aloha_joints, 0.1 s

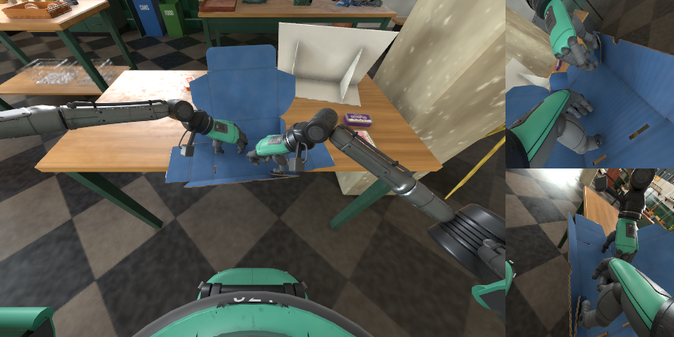R joints 45 39 -47 114 62 -70 -11, 445 -42 837, -1 0 -100, 42 91 -1, 29, tips 16 17 107, 16 77 108, 6 43 74, -10 40 66, -22 39 59. L joints 97 43 -109 93 109 -33 -54, 539 77 818, 24 0 -97, -7 100 -2, 48, tips 15 -15 124, 21 -78 125, 4 -79 125, -12 -80 121, -28 -82 109. Torso joints 224. Base. Head 0 46. Camera 141 0 1264, 58 0 -81, 0 -100 0
[1.687, 0.756, -1.900, 1.628, 1.905, -0.582, -0.946, 0.50, 0.015, -0.015, 0.124, 0.021, -0.078, 0.125, 0.004, -0.079, 0.125, -0.012, -0.080, 0.121, -0.028, -0.082, 0.109, 0.779, 0.679, -0.825, 1.987, 1.074, -1.227, -0.200, 0.30, 0.016, 0.017, 0.107, 0.016, 0.077, 0.108, 0.006, 0.043, 0.074, -0.010, 0.040, 0.066, -0.022, 0.039, 0.059, 0.224, 0.000, 0.000, 0.000, -0.001, 0.801]

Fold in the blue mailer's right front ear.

[1.675, 0.749, -1.907, 1.613, 1.904, -0.584, -0.955, 0.53, 0.015, -0.013, 0.124, 0.022, -0.079, 0.126, 0.004, -0.079, 0.125, -0.013, -0.080, 0.121, -0.028, -0.082, 0.110, 0.781, 0.676, -0.825, 1.983, 1.074, -1.227, -0.201, 0.30, 0.016, 0.016, 0.107, 0.016, 0.077, 0.107, 0.006, 0.043, 0.074, -0.010, 0.040, 0.065, -0.021, 0.039, 0.059, 0.223, 0.000, 0.000, -0.001, -0.001, 0.801]
